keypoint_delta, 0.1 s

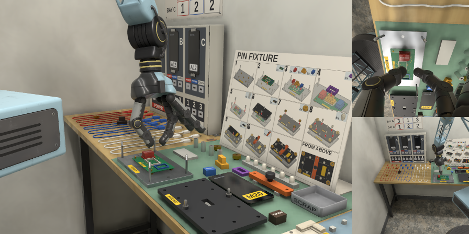R -53 273 893, 7 99 -15, 88 0 47, 15, tips 0 -20 176, 30 124 157, 0 18 178, -30 123 158. Base. Camera 350, 0 23 97, 100 0 0

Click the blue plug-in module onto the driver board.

R548499473497502515490502508t500501500i500500500m500500500r500502499 B500500500
